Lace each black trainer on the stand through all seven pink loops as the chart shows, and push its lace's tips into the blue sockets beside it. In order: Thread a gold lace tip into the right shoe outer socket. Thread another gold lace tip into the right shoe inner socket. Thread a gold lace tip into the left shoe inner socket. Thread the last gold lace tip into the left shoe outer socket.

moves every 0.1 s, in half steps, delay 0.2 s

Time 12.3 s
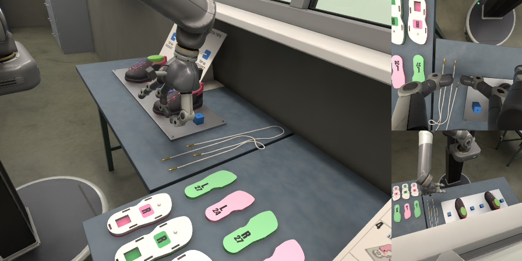C536 R491601395480597490439495579013t500481658i530624657m500517660r470624657e417492381

R500584506495488508500e540556501
R500576504496492506500
R500554504498494504500
R498534502
R500516500
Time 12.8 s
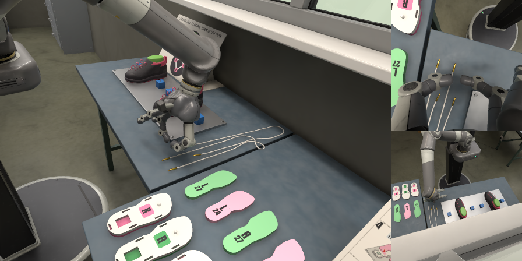C536 R491623396472595484432493573013t500481658i530624657m500517660r470624657e429506383

R500504500
hold
hold
R500504498504500494500
R500514496509500485500
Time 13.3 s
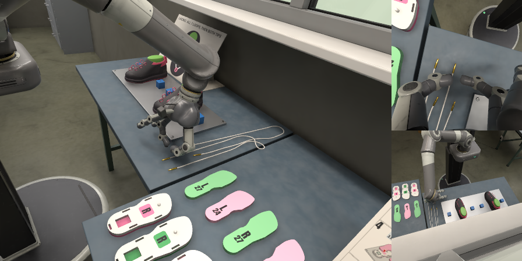C536 R491625396473595484432493573013t500481658i530624657m500517660r470624657e429507383

R499522492515502479500
R499526490516502477500
R500524494513500481500
R500520498507500489500
R502512500
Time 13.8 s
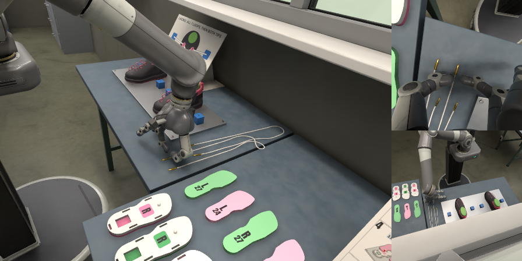C536 R491631394489599494431497573013t500481658i530624657m500517660r470624657e421507373

R502508500
hold
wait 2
R498502500
R498504500
Re500506494
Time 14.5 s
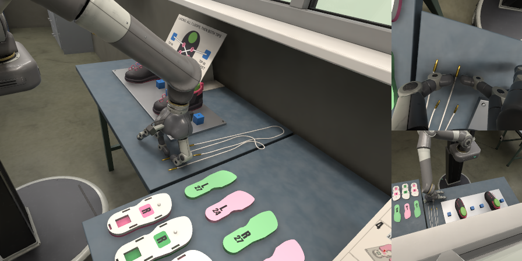C536 R492633395491599496431497573013t500481658i530624657m500517660r470624657e421508371

hold
hold
hold
R500502500t500504500m500496500
R500504500t500505500m500495500
R498504500
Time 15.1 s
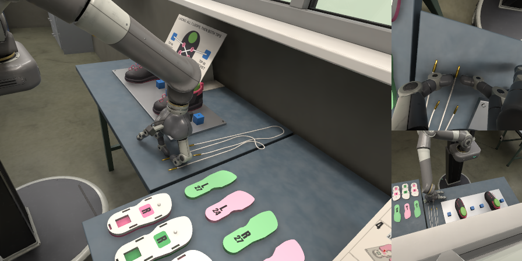C536 R492633395491599496431497573013t500481658i530624657m500517660r470624657e421509371

Rt500503500m500495500
Rt500503501m500495501
Rt500503501
Rt500503500m500495500
Rt500499500m500498499
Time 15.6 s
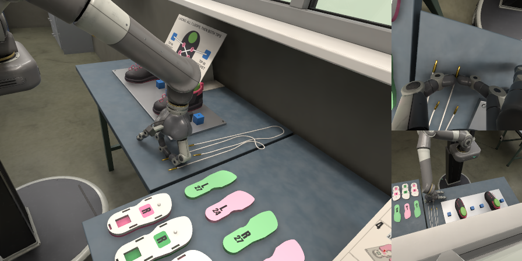C536 R492633394491599496431497573000t500487657i530624657m500509660r470624657e421509371

R500500500t500502498i500496503m500494496r500496503
R498494500t500505497i500493506m500491494r500493506
R496478498500502500500t500506496i500492506m500490494r500492506
R492460499500506498500t500507496i500492506m500489494r500492506
R480436497500510496500i500492506r500492506
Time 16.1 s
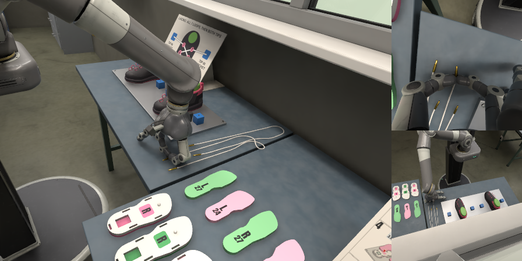C536 R491632395491599496432497573000t500487657i530620661m500508660r470620661e420507371

R470416496502516496500i500492505r500492505e443438492
R461402493502520494500i500492505r500492505e429430493
R457398493502522494500i500492505r500492505e422426502
R452402503504522496500i500492505r500492505
R449412518504524496500i500492504r500492504
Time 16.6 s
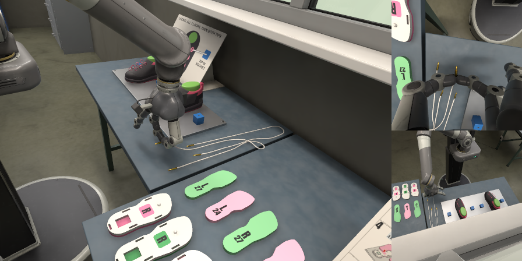C536 R484611393496600497442500582000t500487658i530608669m500508660r470608669e403489370

R445430544502528498500i500491504r500491504
R439446571502530500500i500493504r500493504
R436456587502532500500e453446547
R432462593502534502500e456450551
R433464597502534502500e456452559
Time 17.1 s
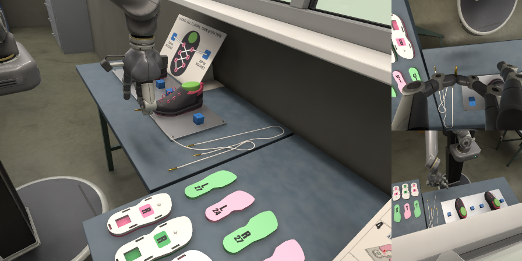C536 R469590405500600499466501594000t500487658i530596675m500507660r470596675e386470381

R435466599502532502500
R435478597504532502500
R437494595506532504500
R443512594508530505500
R445524596508528505500
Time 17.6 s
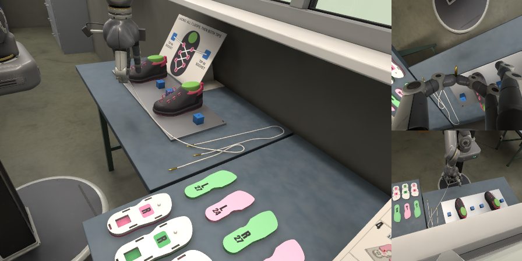C536 R450582431500600500497500600000t500487658i530595677m500507660r470595677e374458400

R445530596508528505500
R445532596511528507500
R447532596511528507500
R449532594509528507500
R447532594509528507500e537506517
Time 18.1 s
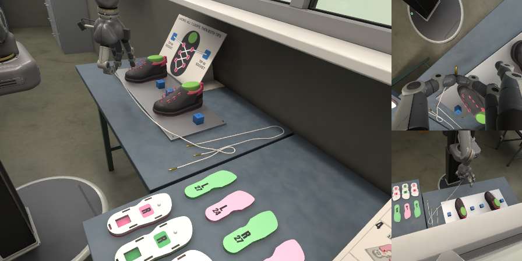C536 R434590458495600507525494597000t500487658i530595677m500507660r470595677e377456410

R446530592509528507500e554516498
R448530592509528507500e571526489
R447532594509528507500e584534494
R445534598509528507500e587538508
R445532598507528510500e586542524
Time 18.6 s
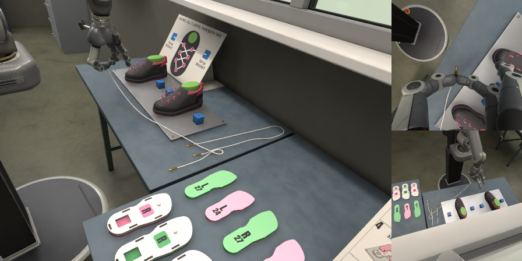C536 R419599483492599514551492585000t500487658i530595677m500507660r470595677e393461413

R445532596507526510500e583544538
R447532594507526510500e576542551
R450530590509526507500e551530567
R458526581508524503500e527518574
R488518555507516491500e489494567
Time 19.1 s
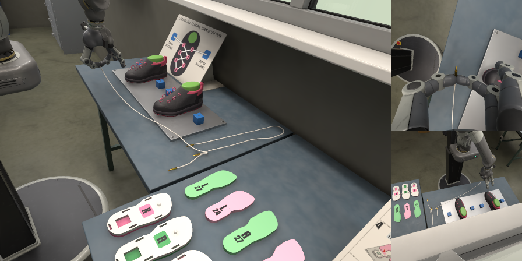C536 R404608509488597521573494569000t500487658i530595677m500507660r470595677e413472426

R526510524508508475500e442464558
R540500503508502471500e425456543
R539494491504498476500e428460531
R541494485502496478500e434468529
R541494485502496478500e436472531
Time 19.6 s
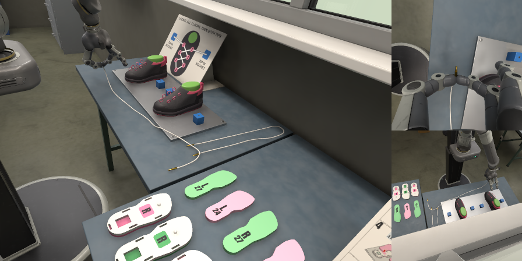C536 R407611518505596528577479560000t500487658i530595677m500508660r470595677e401465440

R537494485502496478500e436476533
R537494487500496478500e448484528
R539494487498498478500e473492514
R541494487499498480500e500500498
R541494489501498480500e519506489
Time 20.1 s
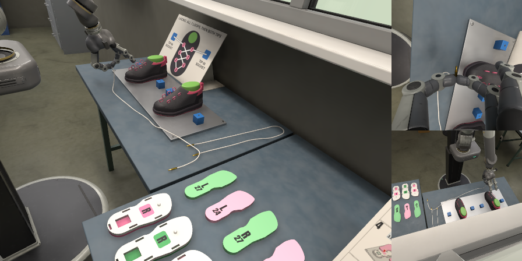C536 R418610515523593530568463563000t500487658i530595677m500508660r470595677e388460447

R541496489501498480500e529510484
R550498496498498476500e537514491
R567500507498500472500
R568508519498500474500
R546518527496500478500
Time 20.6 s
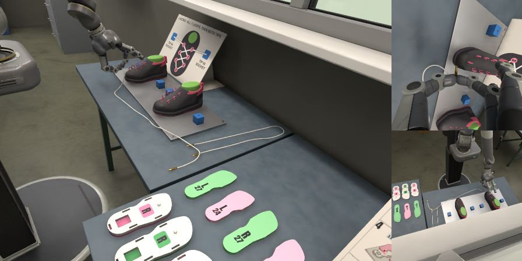C536 R432609512540587530558451565000t500487658i530595677m500508660r470595677e397463445

R522520527497500484500
R505516518
R501510508t500506497i500499500m500491495r500499500
R498504502500500498500t500504498m500494497
Rt500503498i500500499m500495497r500500499
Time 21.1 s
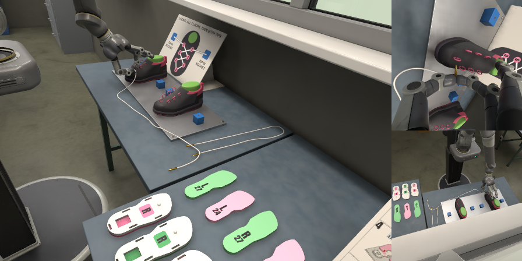C536 R441613518552581528551444566000t500487658i530595677m500507660r470595677e405470452

Ri500502499r500502499
Ri500503499r500503499
R500502500504500500500i500503499r500503499
R496504504512500501500
R495504508516500501500
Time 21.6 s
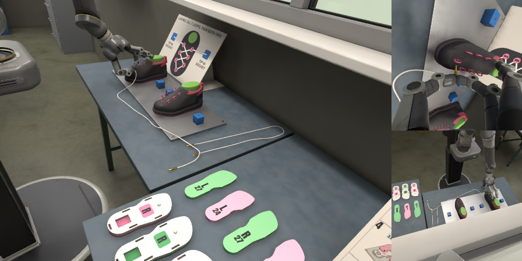C536 R441613518553580528551444565000t500487658i530596676m500507660r470596676e406470452

R491504511510500501500
R487504515506500502500
R487502515506500504500
R491502511506500506500
R493502509506500506500
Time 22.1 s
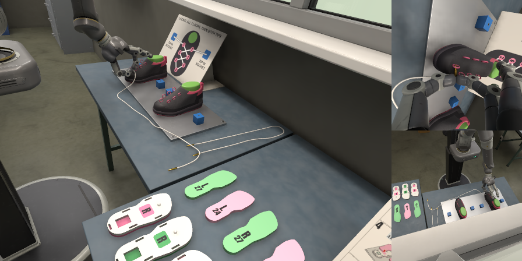C536 R438614521552578536552438559000t500487658i530597675m500507660r470597675e410473451

R494502506506498504500
hold
R500500500
hold
hold
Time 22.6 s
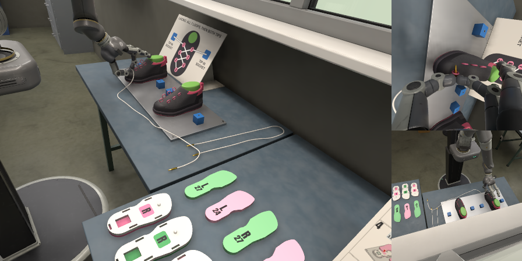C536 R437614523549578540553437557000t500487658i530597675m500507660r470597675e412474449

Rt500502499m500497499
R500498500t500501500m500499500
Rt500499500m500501500
R498496498498500500500t500497500m500503500
R496494496494500502500t500493500i500513493m500509500r500513493
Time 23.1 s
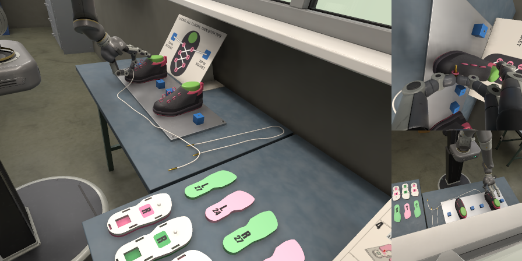C536 R436614523549578540553437557000t500486658i530597675m500508660r470597675e412474449

R492490499492504505500t500495500i500519489r500519489
R488488505490520503500i500519488r500519488
R483488513490538499500i500515489r500515489
R483498521496548494500i500510492r500510492
R485512521501550492500i500507494r500507494
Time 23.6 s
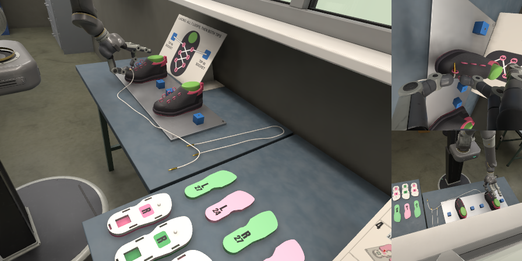C536 R434612524553581527563442552012t500481658i530617663m500516660r470617663e405471456

R493520517504542494500
R499522512506528494500
R500516506504514496500i500501499r500501499
R502510500
hold
